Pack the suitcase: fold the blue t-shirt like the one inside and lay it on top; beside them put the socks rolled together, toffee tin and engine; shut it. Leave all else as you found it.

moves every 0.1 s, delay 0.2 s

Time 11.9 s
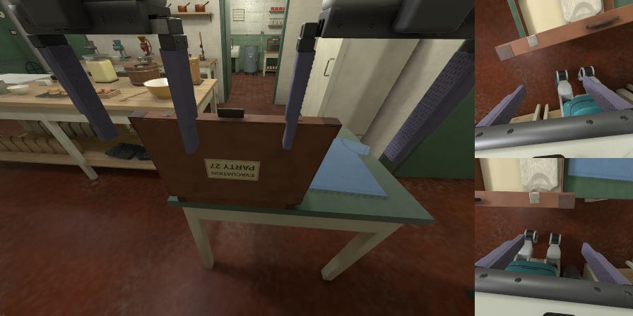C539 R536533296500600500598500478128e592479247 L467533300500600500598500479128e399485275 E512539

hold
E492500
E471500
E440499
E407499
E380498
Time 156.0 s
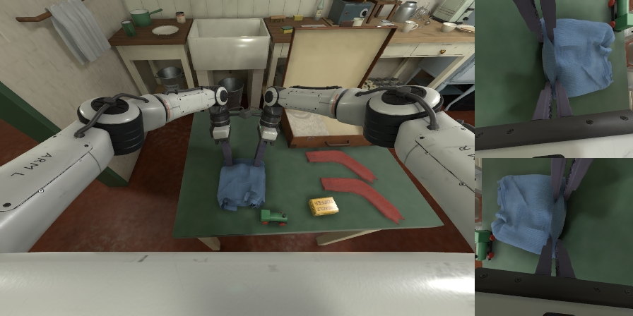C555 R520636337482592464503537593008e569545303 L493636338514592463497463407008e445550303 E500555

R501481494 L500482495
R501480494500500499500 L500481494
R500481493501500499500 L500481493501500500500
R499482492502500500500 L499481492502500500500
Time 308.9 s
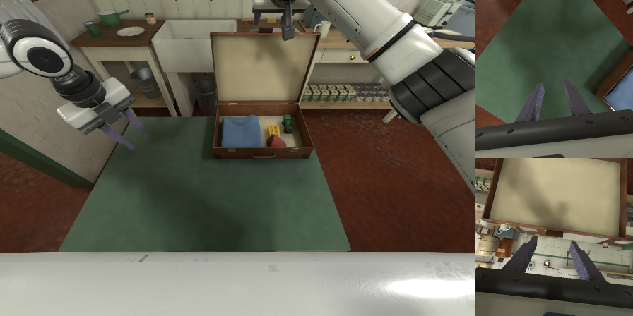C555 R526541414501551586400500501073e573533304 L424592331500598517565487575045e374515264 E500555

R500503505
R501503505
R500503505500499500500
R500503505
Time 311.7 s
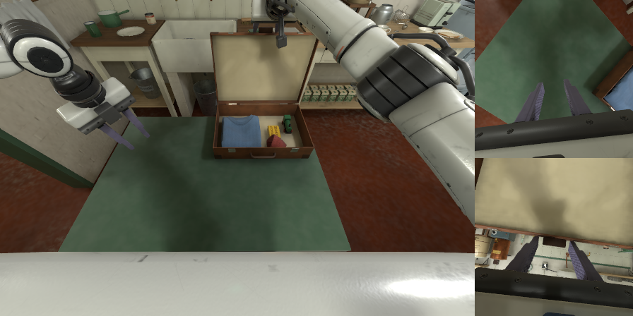C555 R526550428499551586400500499067e559532305 L424592331500598517565487575045e374515265 E500555

R501500500500500500497
hold
hold
R500500500500500500497
hold
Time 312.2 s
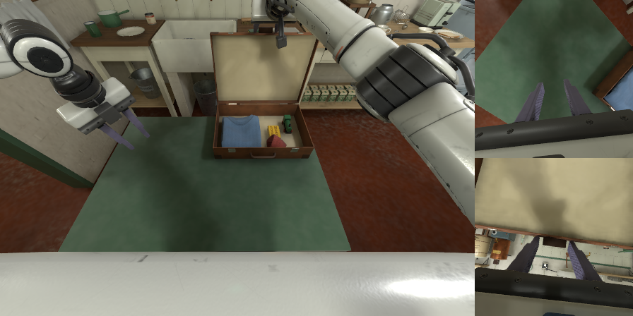C555 R526550428499551586400500499064e559532305 L424592331500598517565487575045e374515264 E500555

R500500500500500500497
hold
R500500500500500500497
hold
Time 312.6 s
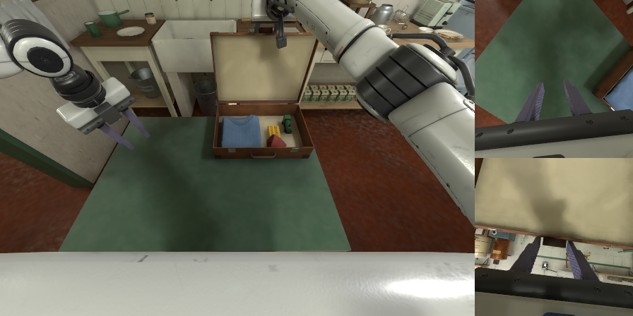C555 R526550428499551586400500499058e559532305 L424592331500598517565487575045e374515264 E500555

R500500500500500500497
hold
R500500500500500500497
hold
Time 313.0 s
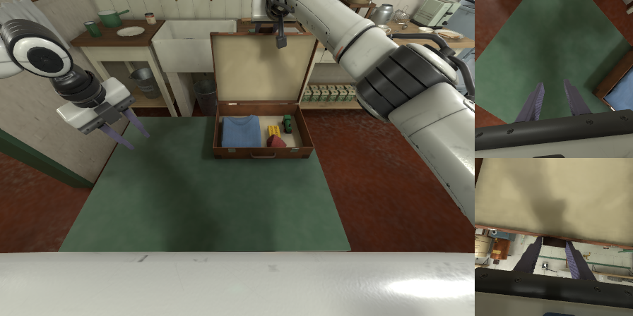C555 R526550428499551586400500499052e559532305 L424592331500598517565487575045e374515264 E500555

R500500501500501500497
hold
R500500500500500500500
hold
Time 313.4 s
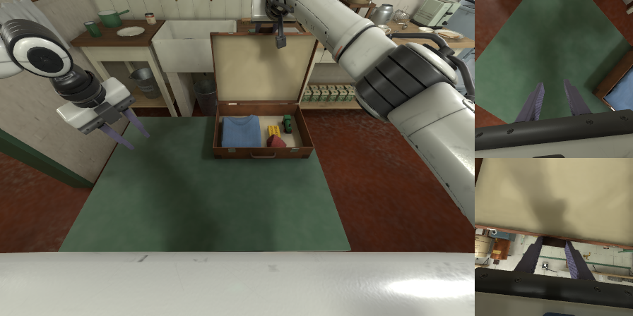C555 R526550429500551586400500500050e559532305 L424592331500598517565487575045e374515265 E500555

hold
hold
R501500498
R501500496499501500500
R501500495
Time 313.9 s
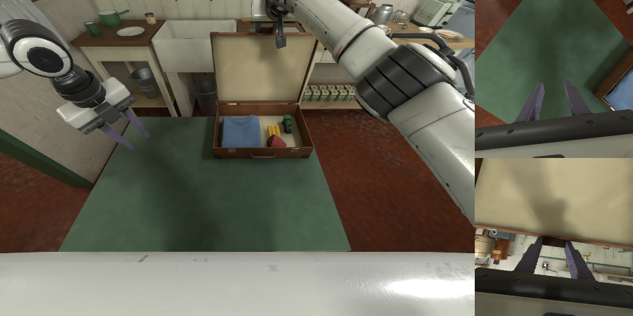C555 R526549428500551586400500500050e560532305 L424592331500598517565487575045e374515264 E500555

R501500494
R501500493
R501500493
R501501494
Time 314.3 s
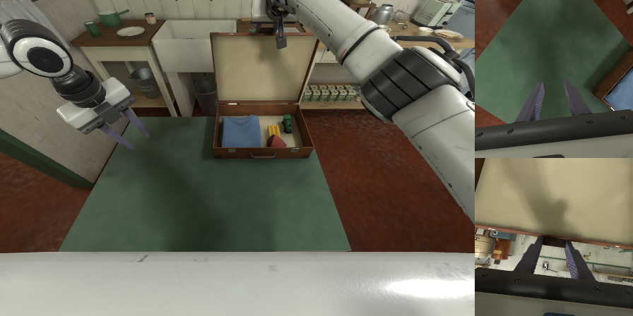C555 R526549425500551586400500500050e563533305 L424592331500598517565487575045e374515264 E500555

R501501494
R501501493
R501501493
R501501494
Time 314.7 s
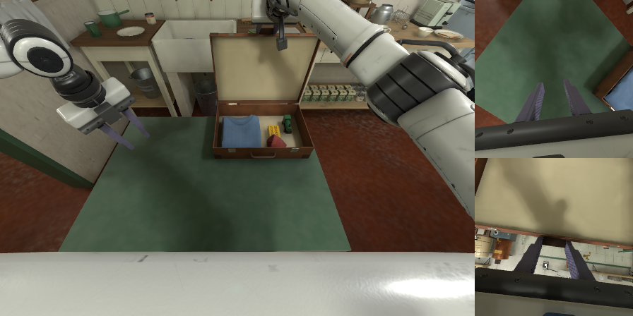C555 R526549423500551586400500500050e566534304 L424592331500598517565487575045e374515265 E500555

R501501494
R501501494
R501502494
R501502494
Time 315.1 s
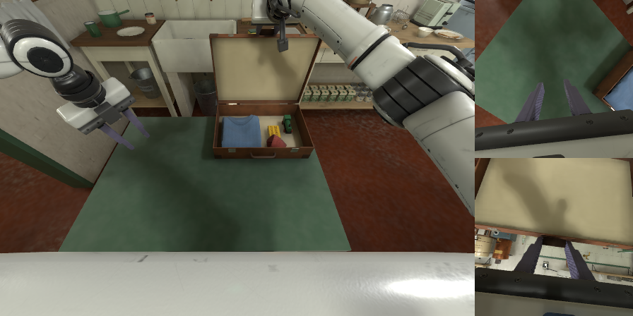C555 R526549421500551586400500500050e569535304 L425592331500598517565487575045e374515264 E500555

R501502494
R501502495
R501502494
R501502494
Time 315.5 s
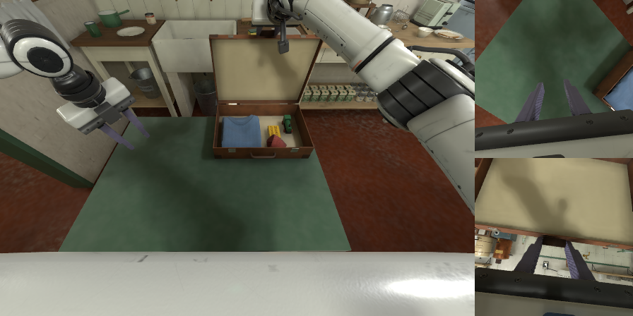C555 R526549418500551586400500500050e571536304 L424592331500598517565487575045e374515265 E500555

R501502494
R501502495
R501502495
R501502494
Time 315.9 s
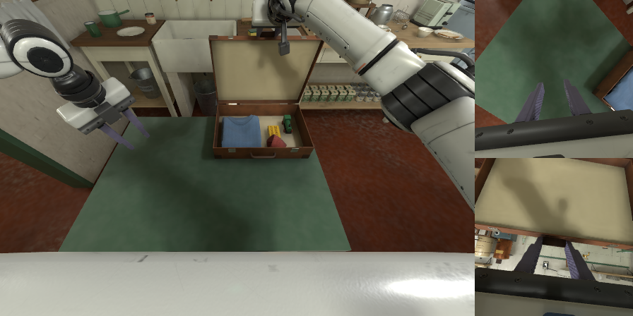C555 R526549416500551586400500500050e573537304 L425592331500598517565486575045e374515265 E500555

R501502494
R501502494
R501502495
R501503495
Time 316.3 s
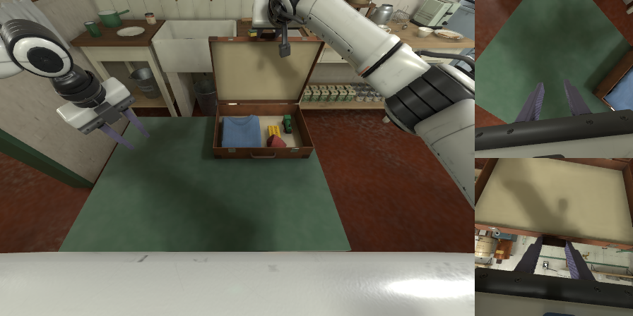C555 R526549413500551586400500500050e575538303 L425592331500598517565487575045e374515265 E500555

R501503495
R501503494
R501503494
R501503495
